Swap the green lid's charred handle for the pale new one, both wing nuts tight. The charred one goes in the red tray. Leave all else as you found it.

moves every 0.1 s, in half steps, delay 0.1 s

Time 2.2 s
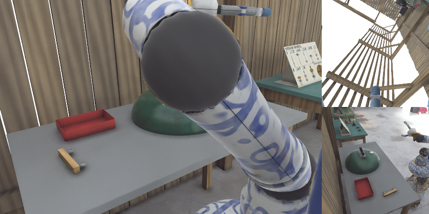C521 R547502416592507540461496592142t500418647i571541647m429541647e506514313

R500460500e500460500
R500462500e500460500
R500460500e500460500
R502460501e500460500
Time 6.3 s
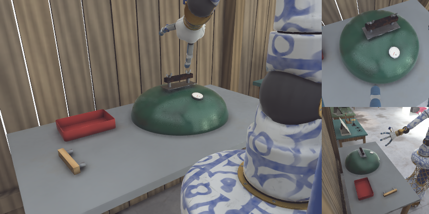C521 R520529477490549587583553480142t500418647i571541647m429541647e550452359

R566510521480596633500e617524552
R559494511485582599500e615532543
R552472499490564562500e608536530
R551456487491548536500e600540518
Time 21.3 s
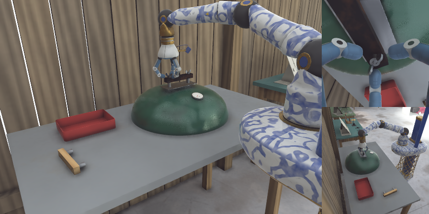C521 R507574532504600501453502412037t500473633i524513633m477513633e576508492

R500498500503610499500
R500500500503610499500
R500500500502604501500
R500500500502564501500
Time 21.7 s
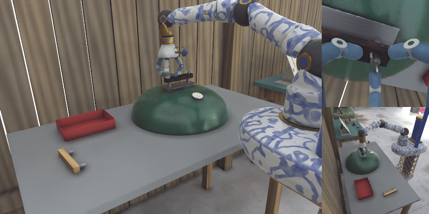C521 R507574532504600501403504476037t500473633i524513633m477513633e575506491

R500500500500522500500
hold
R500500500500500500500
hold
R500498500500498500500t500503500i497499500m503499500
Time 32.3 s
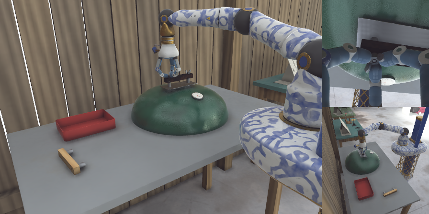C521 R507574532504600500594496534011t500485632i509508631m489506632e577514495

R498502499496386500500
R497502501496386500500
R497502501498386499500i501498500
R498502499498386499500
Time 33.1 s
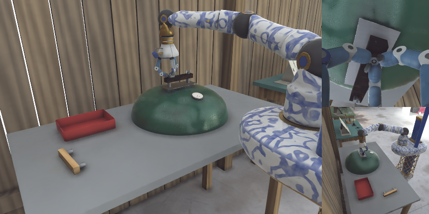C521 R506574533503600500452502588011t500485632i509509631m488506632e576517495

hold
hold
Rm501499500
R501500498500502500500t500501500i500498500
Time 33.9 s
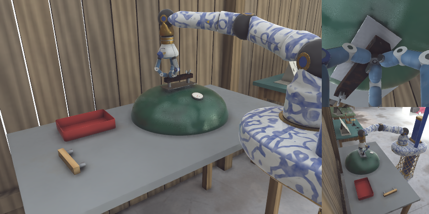C521 R506574532503600500439502580012t500485632i509510631m488507632e577518496

R501500498500506500500t500497500i504501500m497501499
R501500498501518498500t500492500i511503501m492504500
R500498500501536498500t500491500i515504501m491505501
R500498500502562501500i515504501
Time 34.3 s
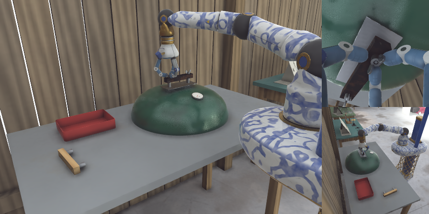C521 R507574532504600500449502586024t500479632i515512631m483509632e577518496

R500500500504590502500i507501501m496503501
R500500500503606499500i501499501
R500500500503610499500i498499500
R500500500504610500500i498499500
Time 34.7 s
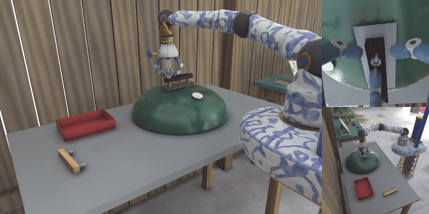C521 R506574532504600500515499599038t500473632i525514633m478513633e577517495

R502498501504610502500
R500498500502612501500e503498499
R500500500502612501500
R500500500503610499500
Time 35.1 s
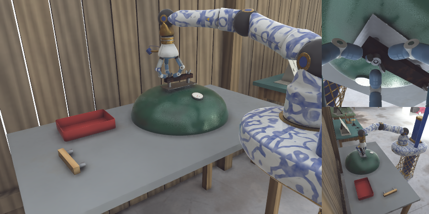C521 R506574532503600500584497554037t500473632i523513632m478513633e577515495

R501498498503610499500
R501500498504610500500
R500500500504612500500
R500498500502612501500e498496499
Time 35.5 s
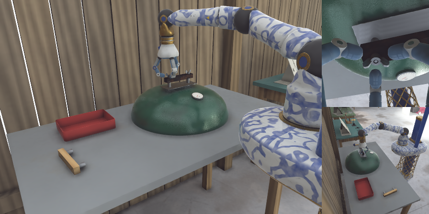C521 R507574532504600501596497474037t500473632i523513632m478513633e577513494

R500498500502610501500
R500500500503610499500
R500500500503612499500
R500498500503612499500
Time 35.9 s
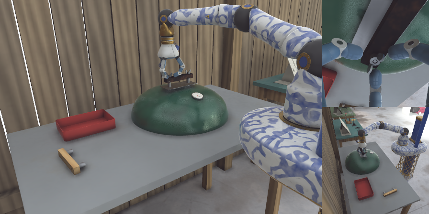C521 R506574532504600500544499410037t500473632i523513632m478513633e576511494

R500500500503610499500
R500500500504610500500e499494497
R500498500504612500500
R500498500502612501500
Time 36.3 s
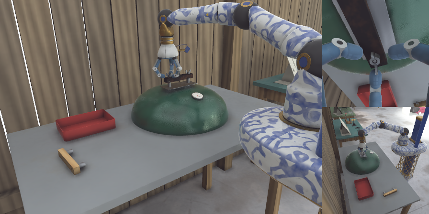C521 R506574532504600501462502408037t500473632i523513632m478513633e576509493

R498500499502610501500
R500500500503610499500
R503500499503610499500
R500500500502586501500
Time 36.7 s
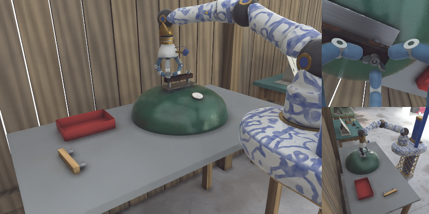C521 R506574532504600501406504467037t500473632i523513632m478513633e575506491

R500498500502542501500
R500498500500510500500
hold
hold
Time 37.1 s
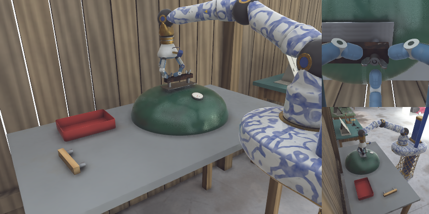C521 R506574532504600501400504495037t500473632i523513632m478513633e574505490

R501502498500518500500t500505500i495498500m505497500
R502502496500532500500t500511500i491495500m510494500
R501500498500522500500t500511500i490494500
R500498500500504500500t500500499i498499499m502499498
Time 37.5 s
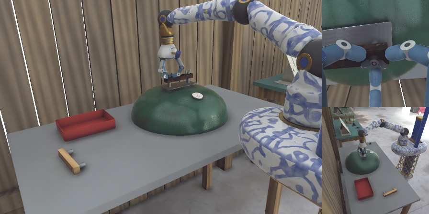C521 R507574532504600500401504509024t500480632i518511633m483510633e574504490

R500498500500494500500t500501498i496497497m504497496
R500500500500490500500t500501500i497499500m502499500
R500500500500474500500
R500500500500452500500t500503502m498501502
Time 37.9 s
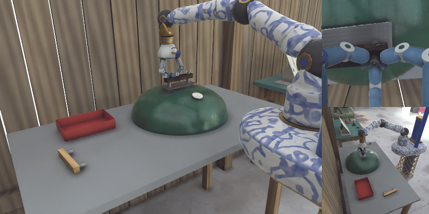C521 R506574532504600500400504506016t500482631i514508631m487508631e574504490

R502500501497422501500t500499500i500500499m501500499e509514509
R502500501497398501500t500502498i498498497m504498497
R501500503497386501500t500506496i493496495m509495495
R499500502497384501500i494496497
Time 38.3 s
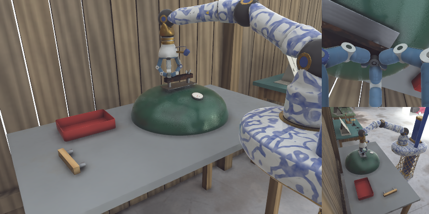C521 R507574532503600501418503443013t500484632i511507630m488508631e576506492

R499500502498384499500t500505498
R499500502498384499500
R499500502498384499500
R499500502497384501500m505496497
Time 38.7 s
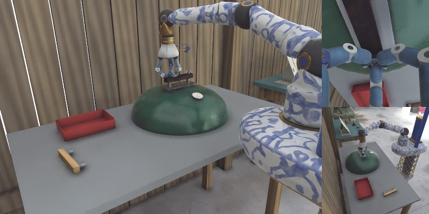C521 R507574532503600501491501400010t500485632i510505630m489508632e576509493

R497500501496384500500t500503498i496499498
R497500501498386499500i497499498m504496497e499518506
R498502499498386499500t500502499i498500499
R498502499497384501500m503497498
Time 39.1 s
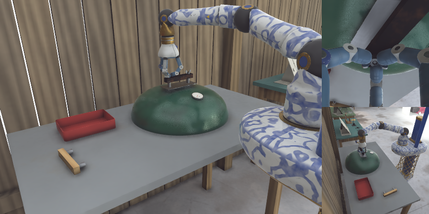C521 R507574532503600500570498429010t500486632i510505630m489508632e577512494

R496500498497384501500
R496500498497384501500t500501499
R499502497498384499500
R499502497498384499500
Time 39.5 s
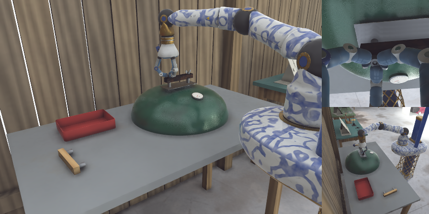C521 R506574533503600500600497509010t500485632i510506630m489508632e577514495

R499500497496384500500t500502499
R499500497496384500500t500503499i497499499m504496497
R500502496497384501500
R500500496498384499500e503516504
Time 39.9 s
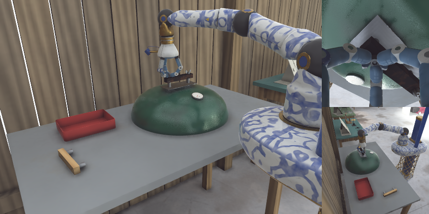C521 R506574532503600500565498576010t500485631i510506630m489508632e576515495

R501500498498384499500
R501502498496384500500t500501499i498499499m503496497
R502502496496384500500m503497498
R501500498498392499500i499500500
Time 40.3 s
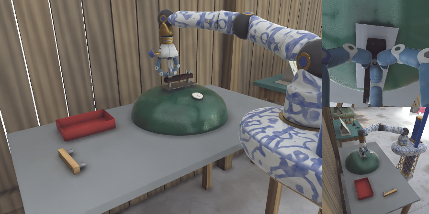C521 R506574532504600500473501596010t500486632i510506630m489508632e576518496

R501500498500434500500
R501500498500478500500i499499499
Rt500502499m504496497
Ri498499499
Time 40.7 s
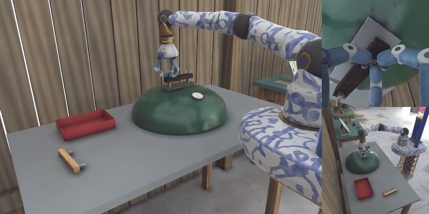C521 R506574532504600501437502578011t500485631i510506630m488508632e577518496

hold
R502500501500502500500t500499500i502501501m500499499
R504498502500506500500t500492502i508505502m494502500
R504498502500508500500t500489501i513507502m489505500
R502500501500508500500t500489501m489505501
R500500500500506500500i507504501m493504501
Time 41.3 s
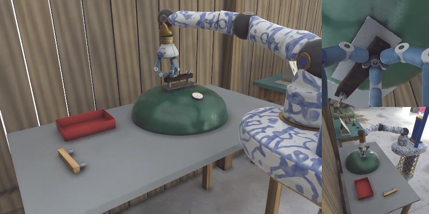C521 R506574532504600500440502580023t500479633i516509632m484510632e577518496

R498500499500510500500t500498500
R500498500500526500500
R500498500502548501500
R500500500502576501500
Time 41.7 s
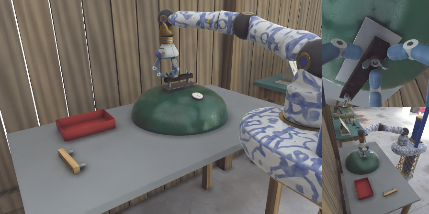C521 R506574532504600500449502586037t500473633i522513632m477513633e577518496

R500500500503598499500
R500500500503608499500
R501500498503610499500e503498499
R502498501504610502500
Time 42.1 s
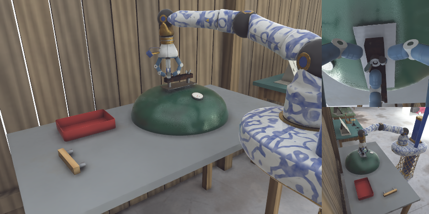C521 R506574532504600500504500600037t500473633i523513633m477513633e576516495

R500498500504612502500
R500500500503612499500
R500500500503612499500
R500500500503610499500e501496498
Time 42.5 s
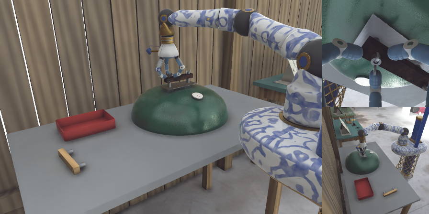C521 R506574532504600500584497554037t500473633i523513633m477513633e577515495

R501498498502610501500
R500500500504612502500
R500500500504610500500
R500498500503610499500
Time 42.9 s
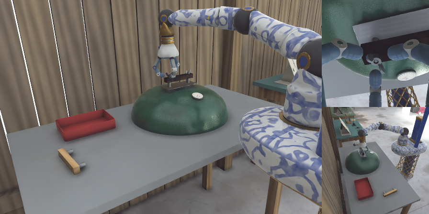C521 R506574532503600500599497484037t500473633i523513633m477513633e577513495

R500498500503612499500
R500500500503610499500e497496496
R501500498502612501500
R500500500502612501500
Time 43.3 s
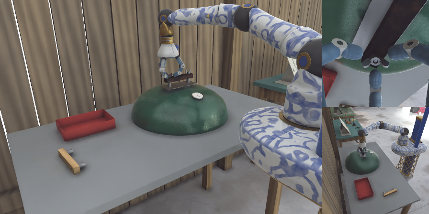C521 R506574532504600501554499416037t500473633i523513633m477513633e576511494

R500498500503610499500
R498498499503610499500
R500500500503610499500
R500500500502612501500e497494496
